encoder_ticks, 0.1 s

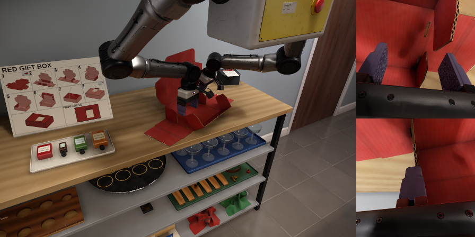R joints 16 26 -48 95 19 -68 29, 457 -141 88, 35 12 -93, -31 95 1, 0. L joints 46 23 -101 103 42 -76 110, 311 42 91, 1 0 -100, -33 95 -1, 80. Torso joints 620. Base. Camera -481 600 622, 72 -46 -52, -53 -85 2
2231,2349,1500,3134,2268,1279,2380,0,2570,2310,901,3222,2527,1188,3295,80,620,0,0,2048

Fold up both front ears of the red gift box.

2230,2349,1499,3132,2267,1280,2380,1,2526,2319,877,3223,2473,1208,3319,80,619,0,0,2048
